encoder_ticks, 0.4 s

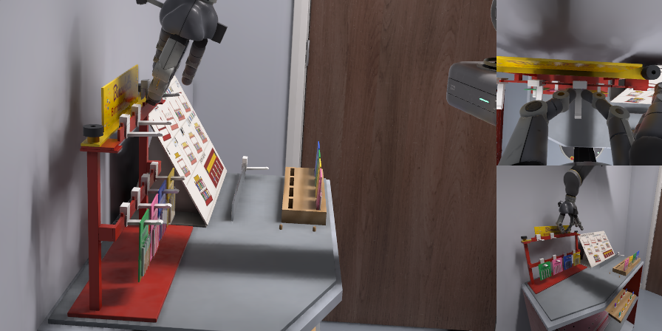R joints 27 31 29 104 -45 36 117, 698 -69 326, 37 -9 -92, -23 -97 0, 7, tips 0 -18 176, 30 126 155, 0 13 179, -30 127 155. Torso joints 922. Base. Camera 775 1270 564, -17 -95 -27, -99 17 4
2359,2395,2373,3228,1537,2453,3384,7,0,-18,176,30,126,155,0,13,179,-30,127,155,922,0,0,2048

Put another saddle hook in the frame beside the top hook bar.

2346,2395,2362,3229,1529,2449,3398,0,0,-12,174,30,126,155,0,3,174,-30,129,153,922,0,0,2048
